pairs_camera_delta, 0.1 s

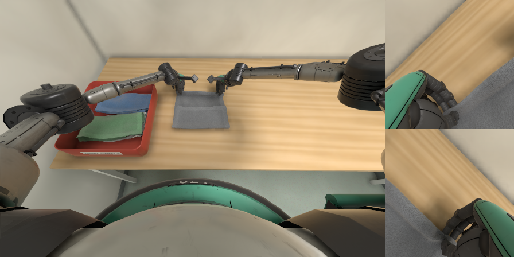R 148 -200 714, 1 49 87, -13 -86 49, 6, tips 15 39 122, 21 60 124, 4 60 125, -13 57 122, -28 58 109. L -65 -206 715, 0 48 88, -14 87 -47, 4, tips 16 -40 123, 21 -58 125, 4 -59 124, -13 -55 121, -28 -57 109. Base. Head 0 57. Camera 1355, 0 -49 -87

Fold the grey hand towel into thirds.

R: position x=+0 y=-1 z=-13 rotation rx=-0.1 ry=+0.0 rz=+0.0 grip=-6 thumb thumb_x=+1 thumb_y=+4 thumb_z=-1 index index_x=+0 index_y=-4 index_z=-1 middle middle_x=+0 middle_y=-1 middle_z=-1 ring ring_x=+0 ring_y=+0 ring_z=+0 little little_x=+0 little_y=+0 little_z=+0 | L: position x=+0 y=-1 z=-13 rotation rx=-0.1 ry=+0.0 rz=+0.0 grip=-4 thumb thumb_x=+1 thumb_y=-6 thumb_z=-2 index index_x=+0 index_y=+4 index_z=-1 middle middle_x=+0 middle_y=+2 middle_z=-1 ring ring_x=+0 ring_y=-1 ring_z=+0 little little_x=+0 little_y=+0 little_z=+0 | base forward=+0 left=+0 turn_left=+0.0
